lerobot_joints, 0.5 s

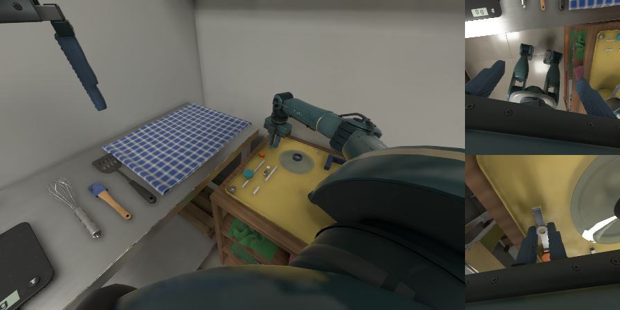R joints 56 58 -53 52 -107 84 -108, 495 -559 822, 1 0 -100, -99 -12 -1, 17. L joints 141 19 -100 91 138 -97 71, 351 33 1225, 0 0 -100, 0 -100 0, 110. Torso joints 375. Base. Head -35 42. Camera 98 -48 1310, 61 -43 -67, -57 -82 0
{"right_j1.pos": 56.3, "right_j2.pos": 58.3, "right_j3.pos": -53.4, "right_j4.pos": 52.3, "right_j5.pos": -107.3, "right_j6.pos": 84.4, "right_j7.pos": -107.9, "right_grip.pos": 15, "left_j1.pos": 141.1, "left_j2.pos": 18.5, "left_j3.pos": -100.2, "left_j4.pos": 90.7, "left_j5.pos": 138.2, "left_j6.pos": -97.0, "left_j7.pos": 70.9, "left_grip.pos": 100, "t1.pos": 375.4, "forward.pos": 0.0, "left.pos": 0.0, "turn_left.pos": 0.0, "pan.pos": -34.9, "tilt.pos": 42.0}

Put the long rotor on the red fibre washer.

{"right_j1.pos": 59.9, "right_j2.pos": 71.0, "right_j3.pos": -49.5, "right_j4.pos": 62.2, "right_j5.pos": -103.6, "right_j6.pos": 95.6, "right_j7.pos": -89.2, "right_grip.pos": 8, "left_j1.pos": 141.1, "left_j2.pos": 18.5, "left_j3.pos": -100.2, "left_j4.pos": 90.7, "left_j5.pos": 138.2, "left_j6.pos": -97.0, "left_j7.pos": 70.9, "left_grip.pos": 100, "t1.pos": 375.4, "forward.pos": -0.1, "left.pos": -0.1, "turn_left.pos": 0.0, "pan.pos": -34.9, "tilt.pos": 42.0}
